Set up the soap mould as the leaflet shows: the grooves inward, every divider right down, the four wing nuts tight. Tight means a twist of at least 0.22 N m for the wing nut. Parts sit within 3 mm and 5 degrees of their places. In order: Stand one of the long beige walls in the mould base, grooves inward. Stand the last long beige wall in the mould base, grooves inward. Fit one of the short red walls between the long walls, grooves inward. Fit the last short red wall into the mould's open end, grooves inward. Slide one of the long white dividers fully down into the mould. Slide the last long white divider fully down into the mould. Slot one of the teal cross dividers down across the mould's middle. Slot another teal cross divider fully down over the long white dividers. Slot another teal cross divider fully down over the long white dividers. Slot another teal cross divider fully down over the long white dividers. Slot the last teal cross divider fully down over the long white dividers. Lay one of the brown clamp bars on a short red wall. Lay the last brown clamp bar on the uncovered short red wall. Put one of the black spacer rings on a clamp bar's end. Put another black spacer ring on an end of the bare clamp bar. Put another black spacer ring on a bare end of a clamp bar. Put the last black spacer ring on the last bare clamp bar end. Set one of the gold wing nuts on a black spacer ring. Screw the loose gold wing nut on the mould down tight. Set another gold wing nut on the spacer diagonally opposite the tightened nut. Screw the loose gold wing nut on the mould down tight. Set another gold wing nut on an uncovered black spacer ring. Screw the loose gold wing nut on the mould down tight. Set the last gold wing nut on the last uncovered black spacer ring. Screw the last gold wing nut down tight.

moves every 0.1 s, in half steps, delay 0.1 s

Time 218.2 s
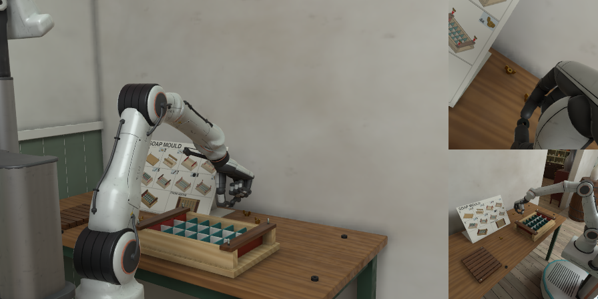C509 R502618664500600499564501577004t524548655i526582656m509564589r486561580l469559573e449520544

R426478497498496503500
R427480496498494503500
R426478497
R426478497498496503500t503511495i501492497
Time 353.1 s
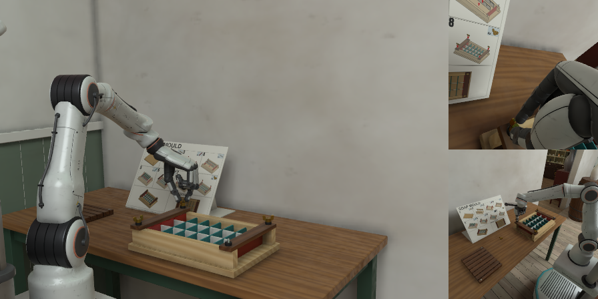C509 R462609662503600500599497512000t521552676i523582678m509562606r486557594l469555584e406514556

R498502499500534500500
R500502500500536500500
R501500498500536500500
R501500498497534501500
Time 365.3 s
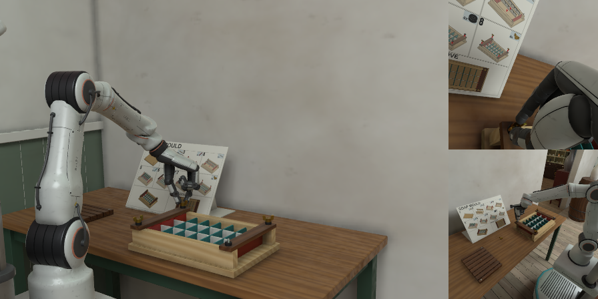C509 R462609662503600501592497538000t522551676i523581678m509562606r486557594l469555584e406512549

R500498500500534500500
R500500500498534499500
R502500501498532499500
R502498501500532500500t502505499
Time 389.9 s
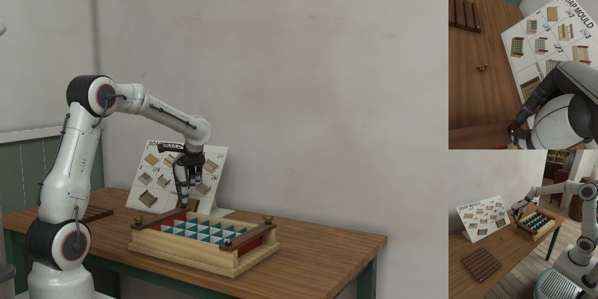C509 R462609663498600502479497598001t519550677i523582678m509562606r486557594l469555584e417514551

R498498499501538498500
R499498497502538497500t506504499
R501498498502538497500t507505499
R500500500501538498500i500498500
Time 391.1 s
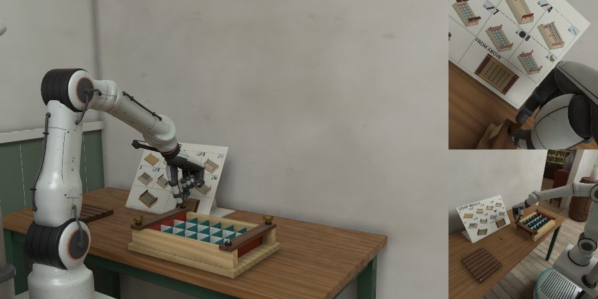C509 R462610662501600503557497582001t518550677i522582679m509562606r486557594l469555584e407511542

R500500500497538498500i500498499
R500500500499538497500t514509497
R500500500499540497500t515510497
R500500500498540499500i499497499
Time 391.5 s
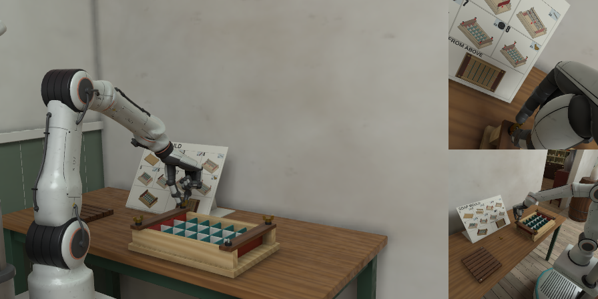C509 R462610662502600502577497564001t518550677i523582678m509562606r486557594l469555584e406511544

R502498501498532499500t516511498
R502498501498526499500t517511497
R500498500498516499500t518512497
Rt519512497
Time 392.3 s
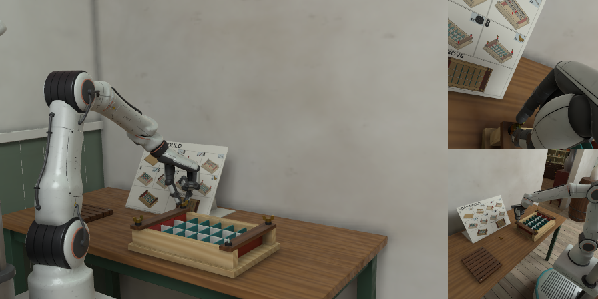C509 R462610662503600501589497546001t517550677i522582679m509562606r486557594l469555584e406512548

Rt522514496i500495498
R502498501500492500500t523515495
R502498501500476500500
R502498501500468500500t523515495
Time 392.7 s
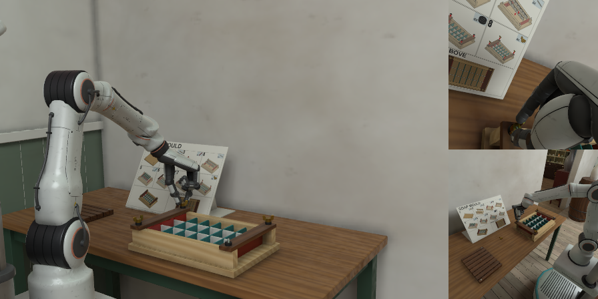C509 R462610662503600501584497554001t520550677i523582678m509562606r486557594l469555584e406512547

R500496500500466500500t522513495i499497499
R501492503500468500500i499498499
R500488504502472501500t518512495i499499499
R498468503503484499500t517510495i499501499
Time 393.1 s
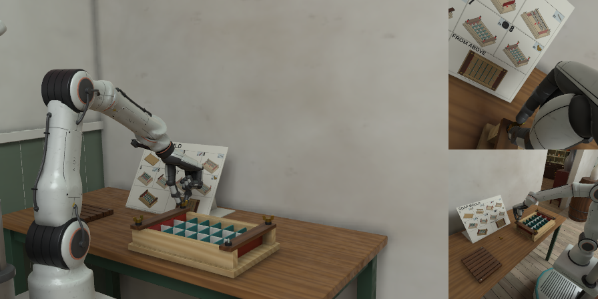C509 R463610662502600500567498574000t526551676i523582678m509562606r486557594l469555584e406511543

R494446506503498499500t515509496
R484442514503512499500t511509496i499501499
R471470515500524500500t490495502i499503501
R461494520500532500500t483490503
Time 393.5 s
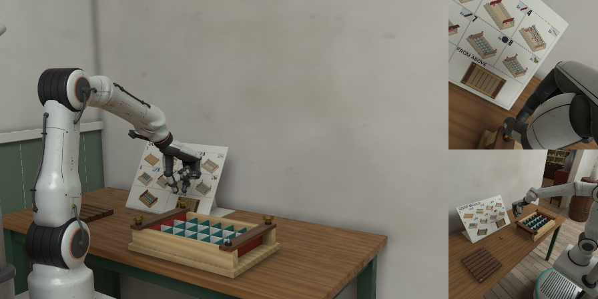C509 R459601664503600502572496569000t537558673i523583677m509563606r486557594l469555584e405510542

R456514524501536498500t485490503
R456528524499538497500t492494502
R456528524498538499500i500501500
R456528524498538499500
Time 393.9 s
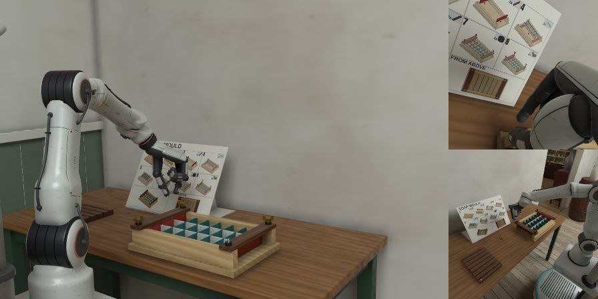C509 R451604669505600502587495549004t522548676i522584678m509562606r486557594l469555584e404512548

R456528524499536497500t499500500
R453528525501536498500
R456528524500536500500
R456528524498536499500
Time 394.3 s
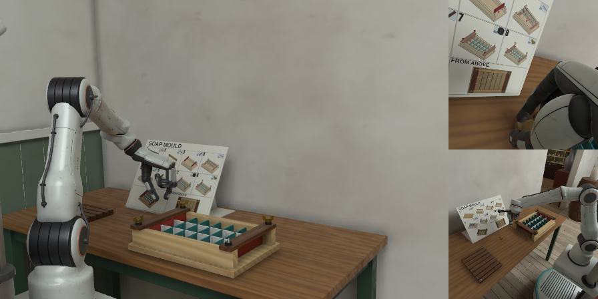C509 R440611675506600502598494519004t521548677i522585678m509563606r486557594l469555584e401517564

R456528524498538499500
R456528524498538499500
R457528522498536499500
R457528522498536499500
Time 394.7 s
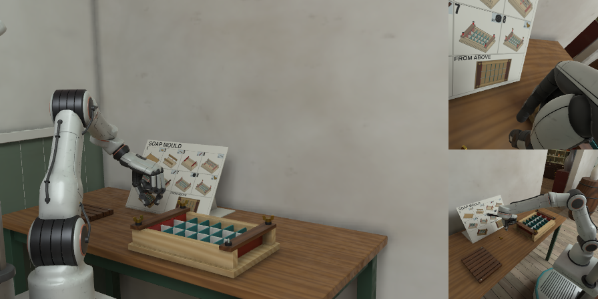C509 R430617681508600499599492491004t521548677i522585678m509563606r486557594l469555584e397527580

R457528522498536499500
R460526522500534500500
R466524519499528502500
R477524514499520502500
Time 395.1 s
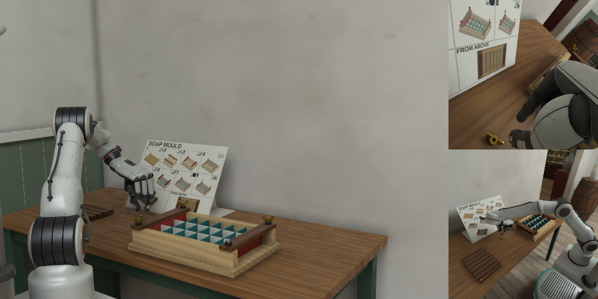C509 R422622685509600497594491468004t521548677i522585678m509563606r486557594l469555584e394537591

R487528506499512502500
R496520500
hold
R499498497
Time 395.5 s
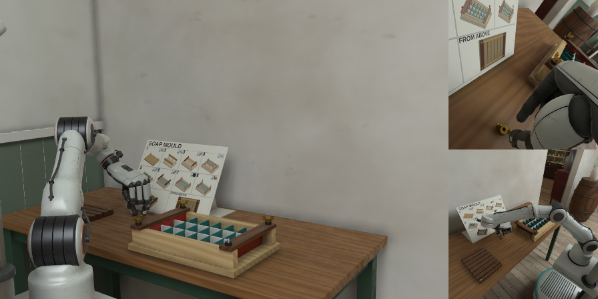C509 R419627687508600496591491460004t521548677i522585678m509563606r486557594l469555584e393544597

hold
hold
R501508498
R499520497
R499526497
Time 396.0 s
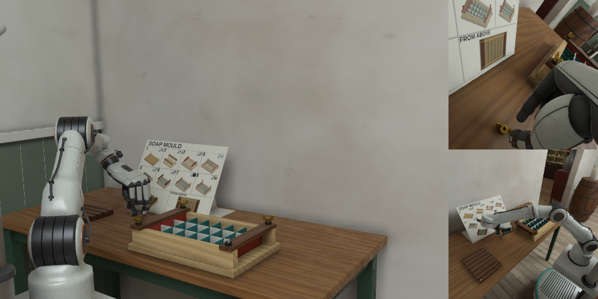C509 R419628687508600496592491461004t521548677i522585678m509563606r486557594l469555584e393544597

R499522497
R499514497
hold
hold
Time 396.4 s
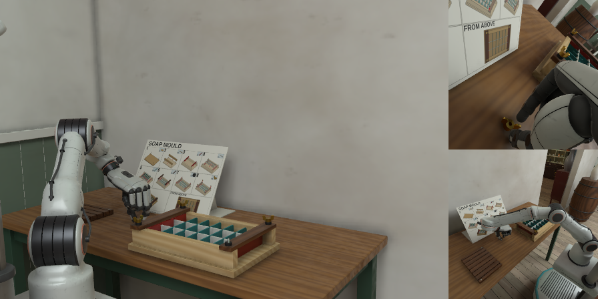C509 R419633687508600496592491461004t521548677i522585678m509563606r486557594l469555584e392545598

Rt500502500i500500501
Rt500505500i500496500
Rt500505500i500495500
Rt500505500i501494500
Rt500505500i501495500
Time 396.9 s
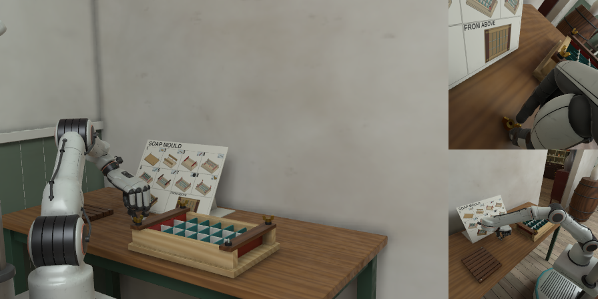C509 R419633687508600496592491461000t521552677i522582678m509562606r486557594l469555584e392545598

Rt500505500i501495500
Rt500505500i500494500
R501482498t500504498i500495498m500499499r500500499l501500500
R501464498t501510496i502488495m500499495r500500496l501501497
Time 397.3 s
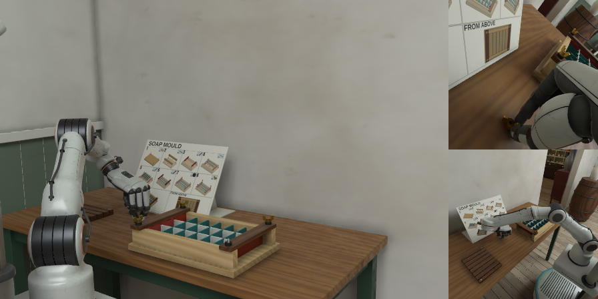C509 R419633687508600496592491461000t521556677i523578679m509562606r486557594l469555584e392545598

R501456498t502515494i503486494l501501496
R499460497t501510497i501491497m500500495r500500496
R499476497t501507498i501494498m500500495r500500496l501501496
Rr500500496
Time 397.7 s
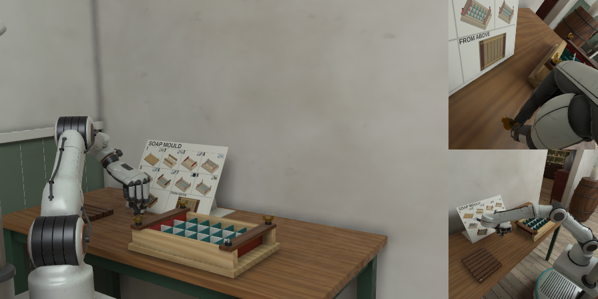C509 R419625687508600496592491461000t521557676i524576678m509562601r486557590l470556581e393543597

R501498498m500500496r500501496l501501497
Rm500500496r500501496l500501497
Rm500500496r500501496l500501497
Rm500500496r500501496l500501497
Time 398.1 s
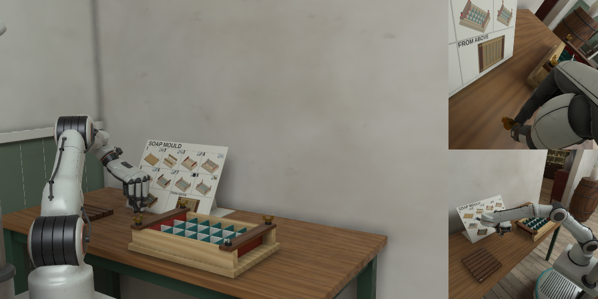C509 R419624687508600496592491461000t521556676i524576678m509562595r486558585l470558576e393543597

R500490496m500501496l500501497
R500468496r499502498
R504442491501500498500
R514424478m500501498r499502499
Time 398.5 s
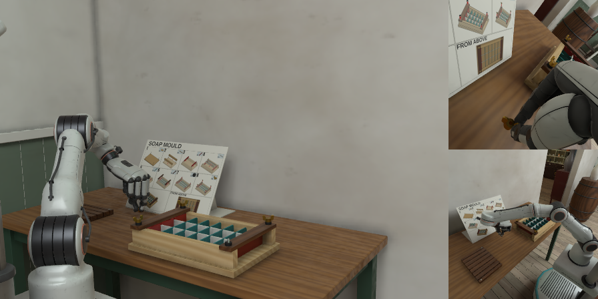C509 R419622687508600496592491461000t521556676i524576678m509563591r486559581l469559573e393543596

R527426455i501493497r500502499
R543446433t501509497i501491497
R554470416t501511496i501489496
R558486407500502500500t502513496i502487496
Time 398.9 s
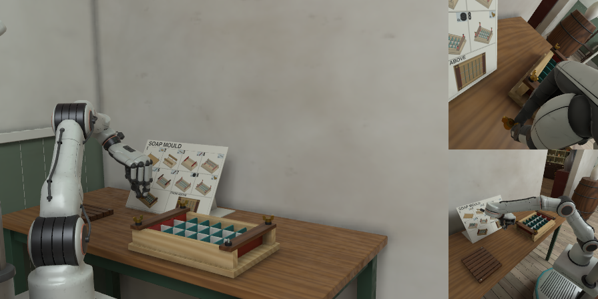C509 R425608678508600497592491461000t521556676i523576678m509564589r486561580l469559572e395532586

R559492405t502514495i503485494
R559492405t502516495i503484494
R559494405t502516494
R559494405500500500500
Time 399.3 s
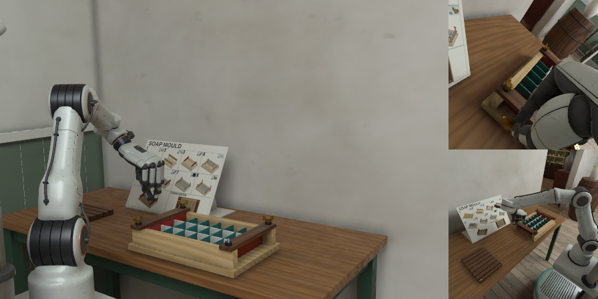C509 R438606659508600498592492461000t522557676i524576678m509564589r486561580l469559572e400519568

R559494405
R559492405
R558494407
R559494405
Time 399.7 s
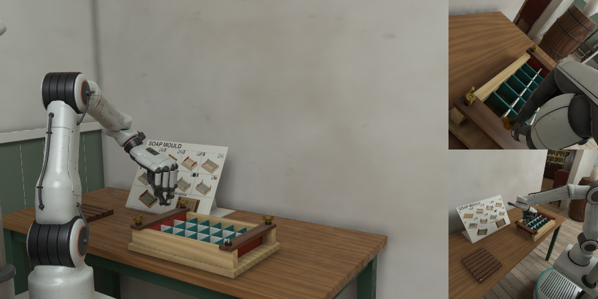C509 R452604636507600499592493461000t522557676i524576678m509564589r486561580l469559572e402511545

R561494406
R561494406
R561494406498502499500
R558494407
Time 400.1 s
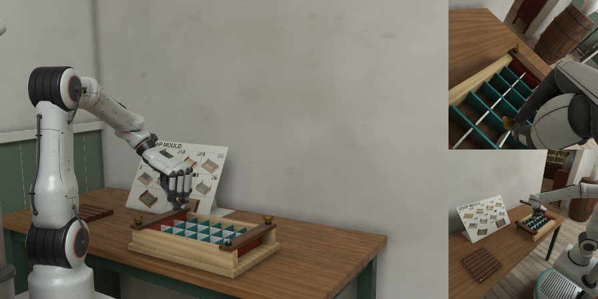C509 R464604619507600499592493461000t522557676i524576678m509564589r486561580l469559572e401509533

R558494407
R561494406499500497500
R560494408
R560494408499502497500
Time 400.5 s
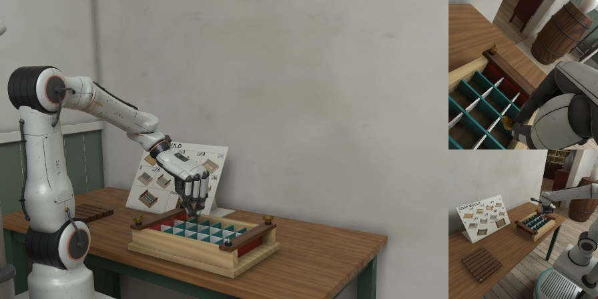C509 R479603596506600499592494461000t522557676i524576678m509564589r486561580l469559572e394510517

R560494408
R561494406
R558494411
R551496421
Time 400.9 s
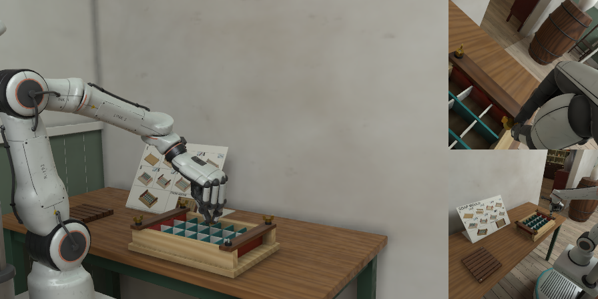C509 R490602579506600500592495461000t522557676i524576678m509564589r486561580l469559572e388511514

R540502438
R524514463499500497500
R511520483
R503512495
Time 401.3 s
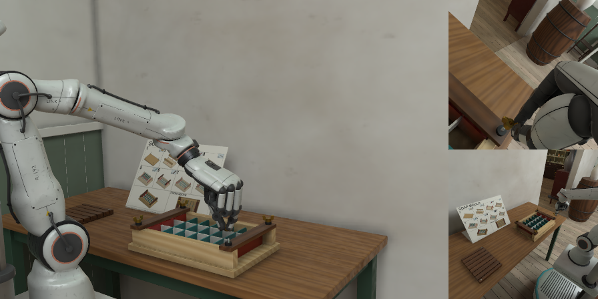C509 R499603566506600500592495461000t522557676i524576678m509564589r486561580l469559572e383512515

Rt502514495i502486494
Rt502512496i501488495
Rt502507498i501493497r499501499l500501500
Rt502506498i501494498
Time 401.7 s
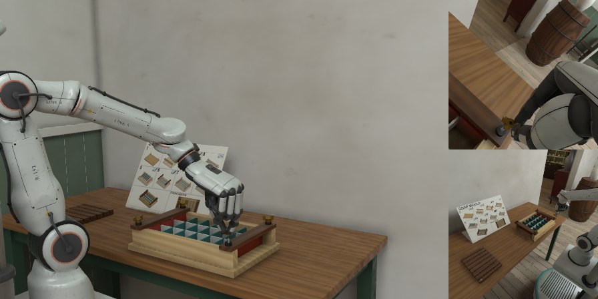C509 R499605565507600500592494461000t522557676i523576678m509564589r486561580l469559572e383511515

hold
R502502501t501506498
hold
hold
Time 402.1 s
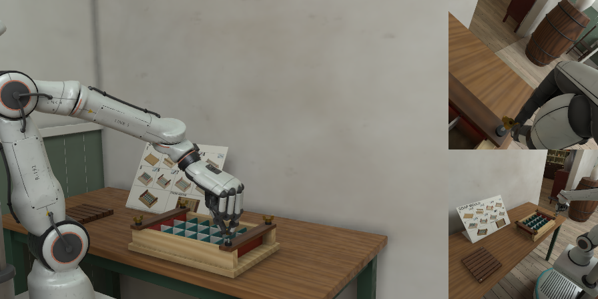C509 R499605565507600500592493461000t522556676i523577678m509564589r485562579l469560572e384511515

hold
R498500499
R498506499
R498510499
R498510499
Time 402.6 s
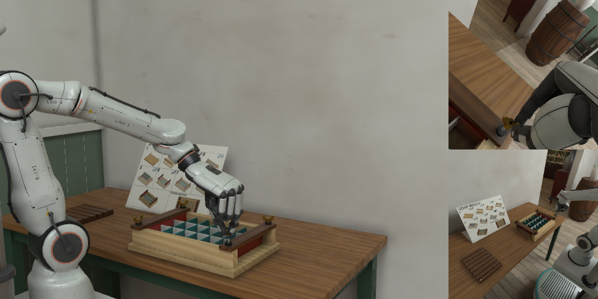C509 R499605565507600500592493461000t522556676i523576678m509564589r485562579l469560572e384511515

R498510499
R500512500
R500512500
R500510500
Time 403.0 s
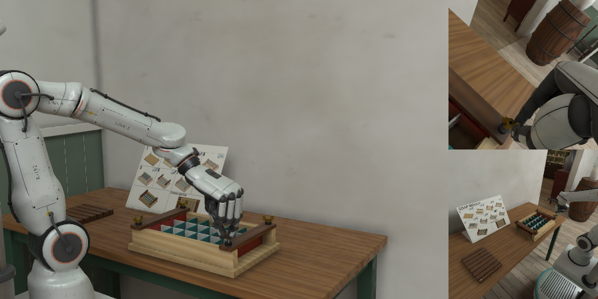C509 R499608565507600500592493461000t522556676i523576678m509564589r485562579l469560572e384511516

R500506500
R500504500
hold
Rt501507498i501493498l501499500
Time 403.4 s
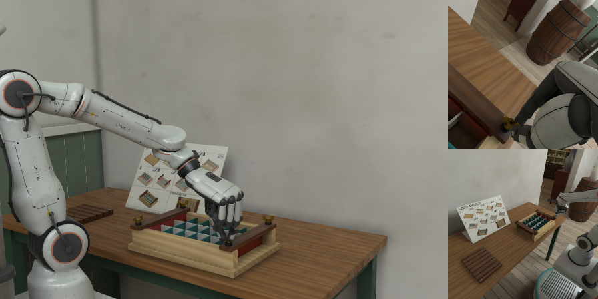C509 R499610565507600500592493461000t521556676i523576678m509564589r485562579l469559572e385511516

Rt501509497i501491497
Rt501506498i501494498
Rt500501500i500499500l500501500
Rt500499500i500501500
Rt500498500i500502500
Rt500498500i500502500
Rt500497500i499503500
Rt501492500i499508500m500498504r500498503l500499502
Rt500487500i498514500m500499506r500499505l501496505
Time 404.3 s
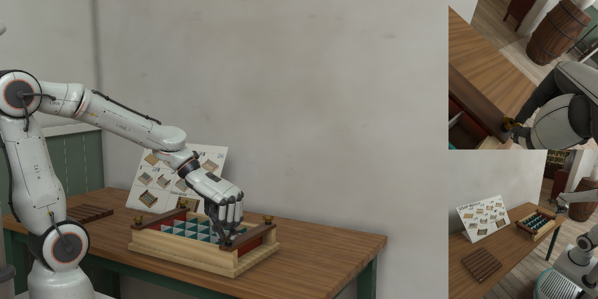C509 R499610565507600500592493461000t521553676i523579678m509564589r485562579l468560572e385511516

Rt500488500i499513500m500499511r500498507l502496508
Rm500499509r501495507l501499504
Rm500501506r501497506l502498504
Ri499501500m500500503r500499507l501498504
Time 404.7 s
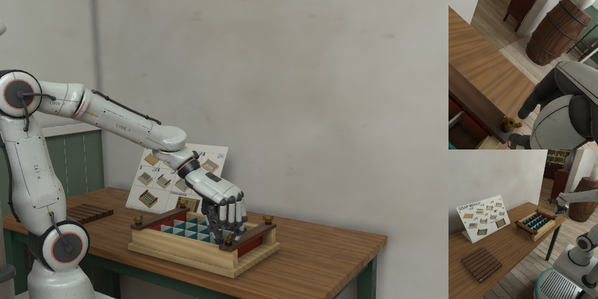C509 R499610565507600500592493461016t521540676i522593678m509562599r486558587l469556579e385511516

R504498493m500500503l501499505
R513494480501502503500m500500503l500500503
R518492469501502506500m499500503l500501502
R523496465500500507500
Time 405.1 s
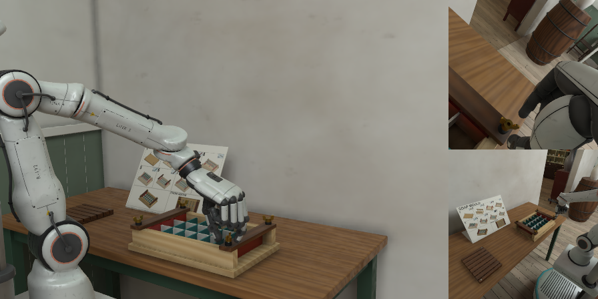C509 R501609562505600500592495460018t521539676i521594678m509562604r486557594l470555584e384511517

R528500471498496506500
R537502483498488506500
R542500501498480503500
R540500519500478500500
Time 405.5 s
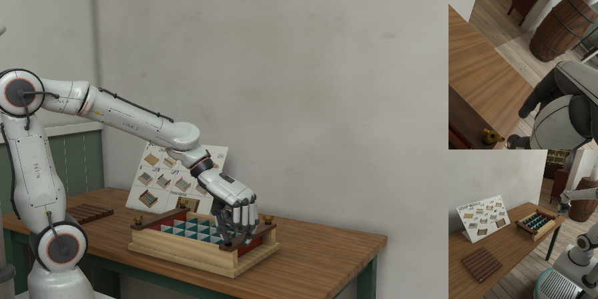C509 R506609558500600500593500464017t521539676i521594678m509561605r486557594l469556585e387510520

R525498528501478498500i501500500
R500498526499476497500
R475498517499476497500
R455498514501476498500
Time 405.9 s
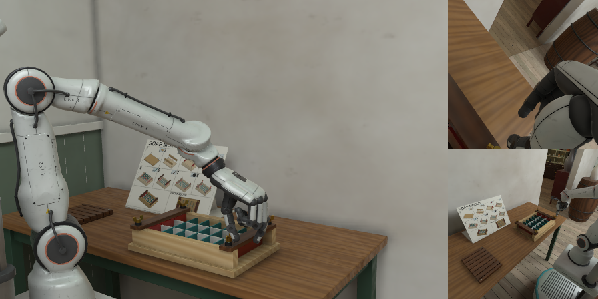C509 R511609562499600499598500481017t521539676i522594678m508562605r486557594l469556585e390510523

R454498523503476499500
R468502542502478501500t500496501
R491502554502478501500
R519502552502476501500t504495502
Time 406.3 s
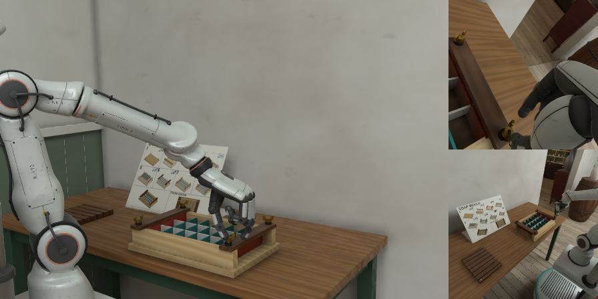C509 R503609569500600499600500501017t517540676i522594678m508562605r486557594l469556585e384511519

R541500536502476501500
R549500508502478501500t505502500
R542500482503478499500t503506499
R523498460503478499500t501507499
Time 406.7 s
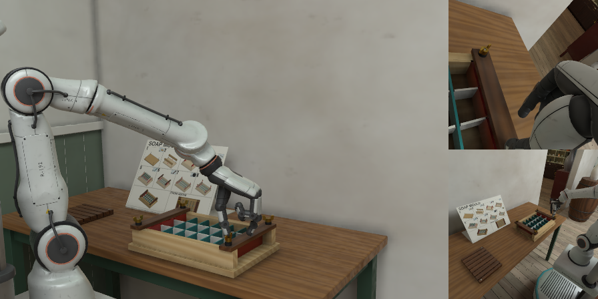C509 R509610575499600498599501517024t523532678i522594678m508562605r486557594l469556585e391510523

R497498453501478498500t498507499
R472498463502476497500t496504499
R451500483501476498500t494500500
R447502511500478500500t495496500
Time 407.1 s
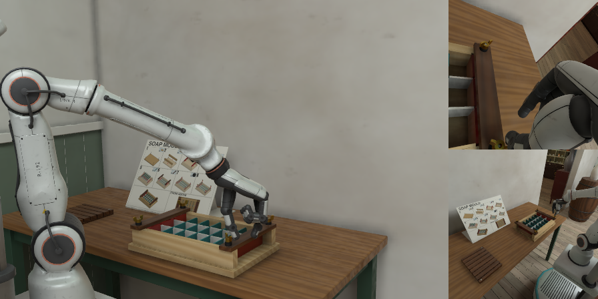C509 R510609568500600500594500535012t525544676i522594678m508562605r486557594l469556585e388510523

R457502534500478500500t497493501
R479502551501476503500t501492501
R506504554501478503500t505493502
R532502542502478501500t507499501
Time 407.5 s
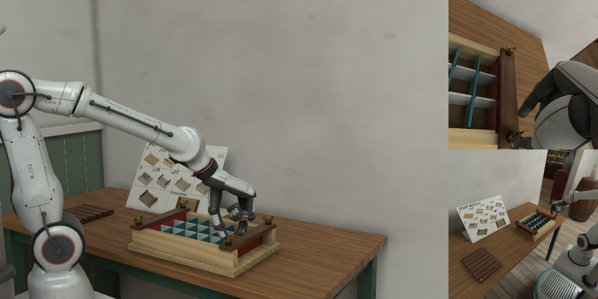C509 R502609573501600499586500551019t515538676i522594678m508562605r486557594l469556585e383511521

R545500519503478502500
R544500490503476502500t503507499
R529500466503476499500t500508499
R504498453501478498500t497507499
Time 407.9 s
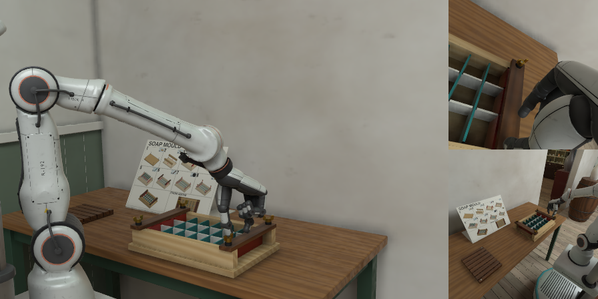C509 R509610578499600499576501565022t525534677i522594678m508562605r486557594l469556585e395509526

R481498456501478498500t495502500
R458500473501476498500t494498500
R447500497500476500500t496495501
R450502525501478503500t499493501
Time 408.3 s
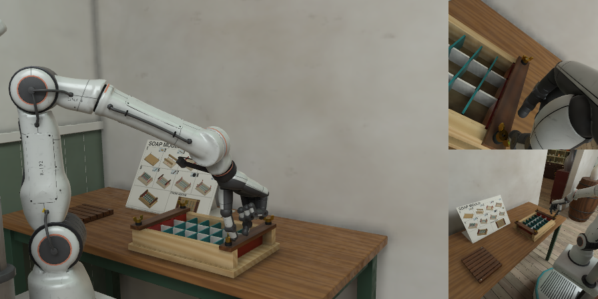C509 R506609571501600500563499577011t521545676i522594678m508562605r486557594l469556585e393509526

R467502543500478504500t503493501
R492504552500476504500t506496501
R517504547501476503500t507501500
R540500526502478501500t505505500
